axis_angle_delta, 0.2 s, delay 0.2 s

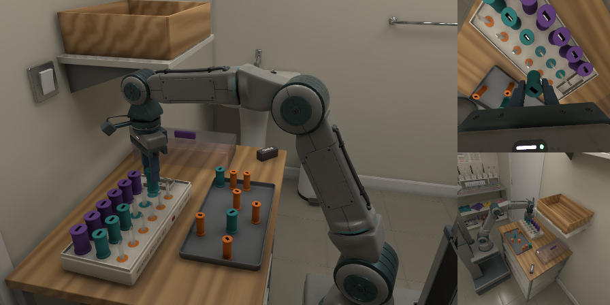R 580 -104 989, -1 0 -100, 75 -66 -1, 31. Base. Camera 234 599 1450, 18 -87 -46, -98 -21 1

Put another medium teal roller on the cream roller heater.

position: 4.8 1.9 -1.3; rotation: 0.02 0.00 -1.00 4.1; gripper: 2.5
